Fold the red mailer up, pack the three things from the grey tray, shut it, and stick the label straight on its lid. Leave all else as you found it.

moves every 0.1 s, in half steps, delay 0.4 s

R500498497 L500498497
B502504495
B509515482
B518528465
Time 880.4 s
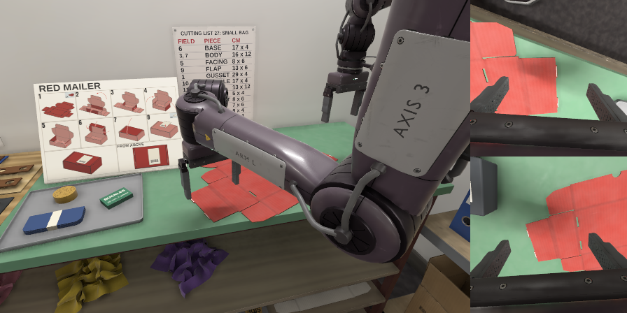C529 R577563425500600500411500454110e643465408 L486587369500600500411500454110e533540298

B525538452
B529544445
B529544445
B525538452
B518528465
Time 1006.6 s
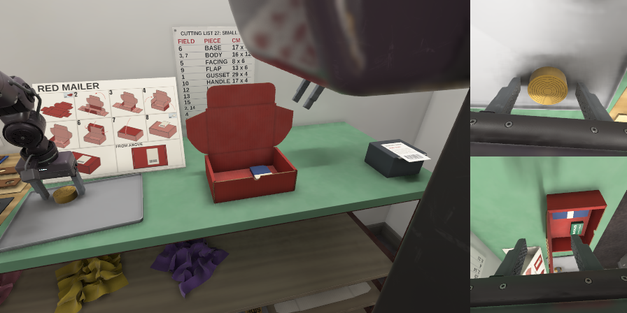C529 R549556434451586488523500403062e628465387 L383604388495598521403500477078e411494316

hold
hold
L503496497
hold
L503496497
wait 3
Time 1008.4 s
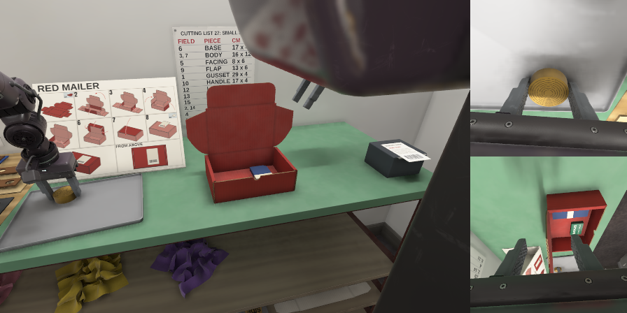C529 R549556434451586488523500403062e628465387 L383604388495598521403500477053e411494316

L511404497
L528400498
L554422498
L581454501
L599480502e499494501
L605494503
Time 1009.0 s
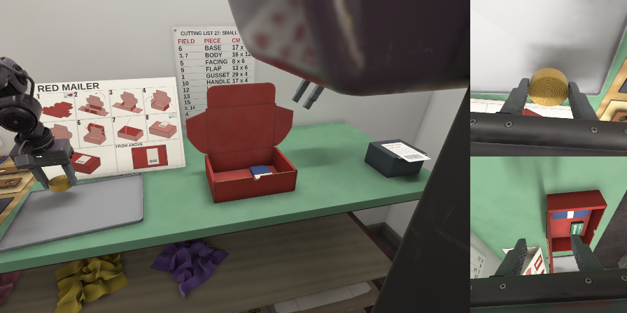C529 R549556434451586488523500403062e628465387 L385590388495598521403500477053e406485309

L605498503
L606498501
L605498500
L608498500
L605498500
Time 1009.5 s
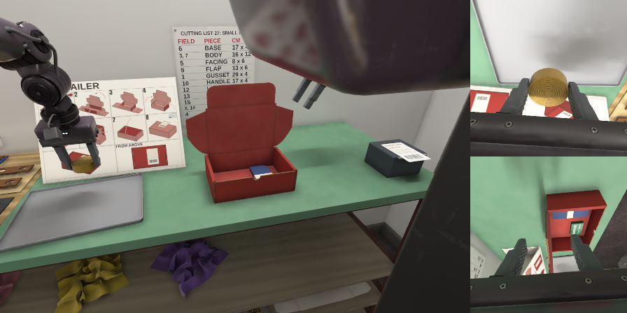C529 R549556434451586488523500403062e628464388 L405581389495598521403500477053e405482306

L605498503e516524543
L603498504e523530550
L603498510e530536554
L603500515
L600502524
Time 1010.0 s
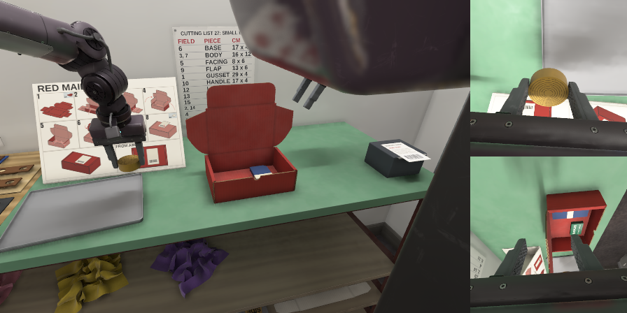C529 R549556434451586488523500403062e628465388 L437581389495598520403500477053e408489313

L597504532
L594504540
L592504545
L591506546e573520574
L591506546e576512571
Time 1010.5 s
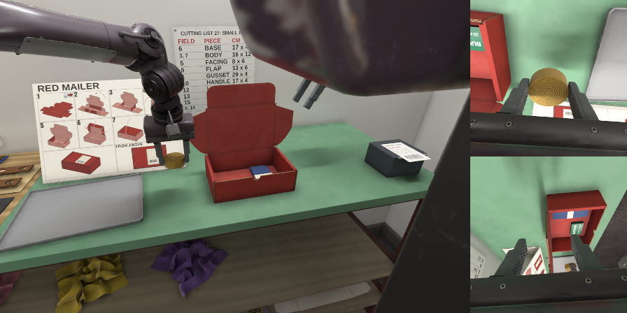C529 R549556434451586488523500403062e628465387 L465581394495598520403500477053e419499329

L589504547
L568502534
L532500514
hold
hold
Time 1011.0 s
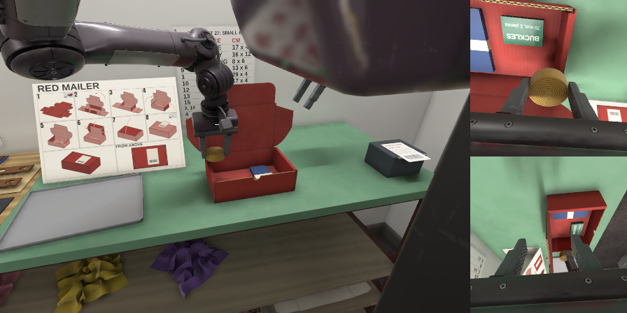C529 R549556434451586488523500403062e628465387 L488583406495598520403500477053e435504345

L496498496
hold
hold
L499500499
L496500498
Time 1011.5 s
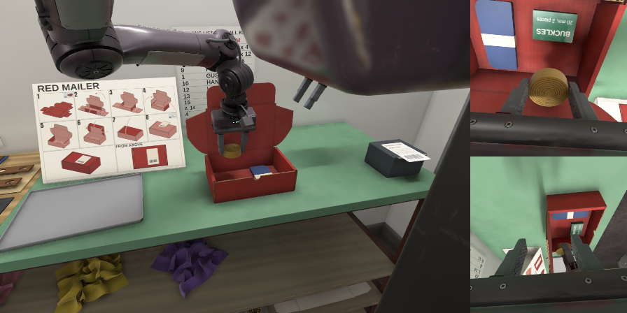C529 R549556434451586488523500403062e628465387 L497584411495598520403500477053e443505350

hold
hold
hold
L499532499
L500566500
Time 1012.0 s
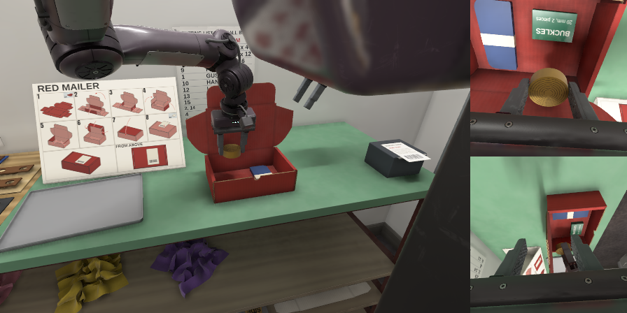C529 R550556434451586488523500403062e628465387 L497584411495598520403500477053e443505350

L500580500
L500574500
L499556499
L499536496
L499516496
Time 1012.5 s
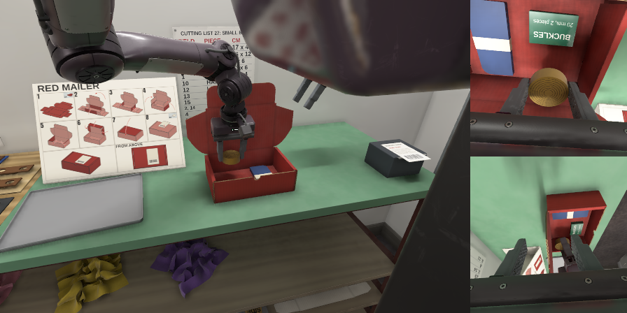C529 R550556434451586488523500403062e628465387 L497593412495598520403500477053e445509349

hold
hold
hold
L499500499500500500510
L499500499500500500509
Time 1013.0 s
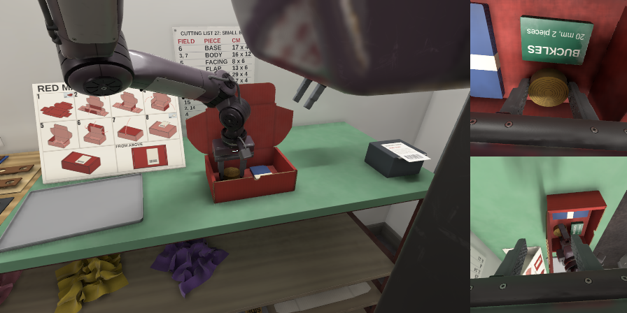C529 R549556434451586488523500403062e628465387 L497605412495598520403500477053e447511348

hold
hold
hold
hold
L499482496e497490508
L497454497
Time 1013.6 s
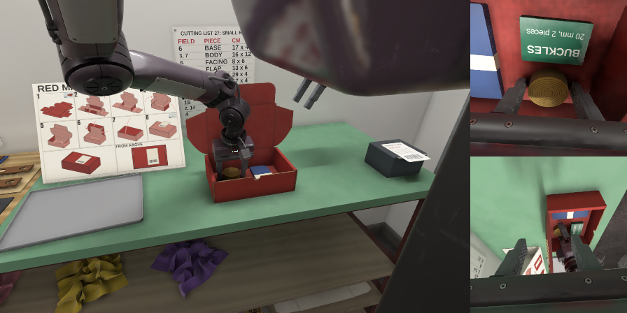C529 R549556434451586488523500403062e628465387 L497605412495598520403500477063e447511348

L499432496501508499500
L503426489504524496500
L502428484507534496500
L495432480507536496500
L485440478507536496500
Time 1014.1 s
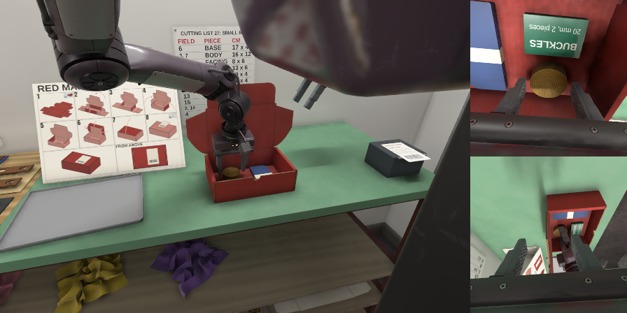C529 R550556434451586488523500403062e628465387 L497596412496598521402500479062e444508348

L471448475507538496500
L457458469506538494500e437462460
L448464466506536494500
L444468465507536496500
L444468465507536496500
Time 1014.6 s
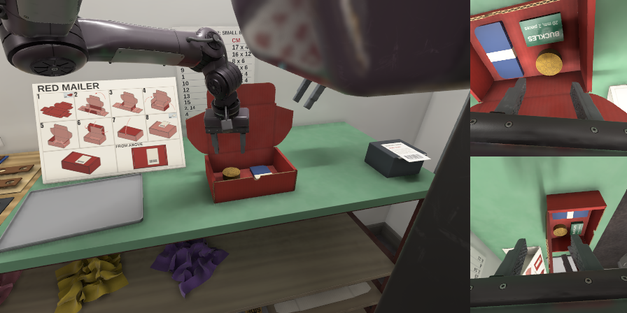C529 R550556434451586488523500403062e628465387 L494579407508596527401504513062e429501342

L443466466507536496500
L444466468507538496500
L448464478507538496500
L452462493506536494500
L457458507506536494500
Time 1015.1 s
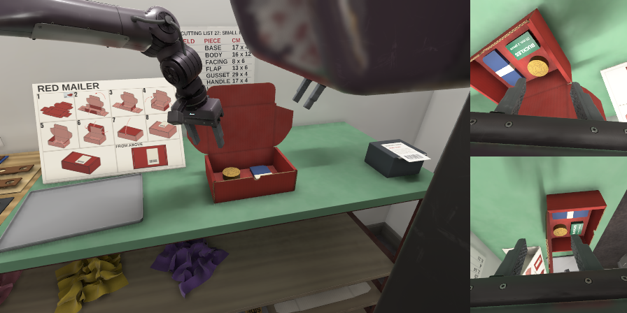C529 R549556434451586488523500403062e628465387 L479570398521594528412506547062e413490325

L461452523507536496500
L464450532507538496500
L465450536507538496500
L472458538507536496500
L481476538506536497500
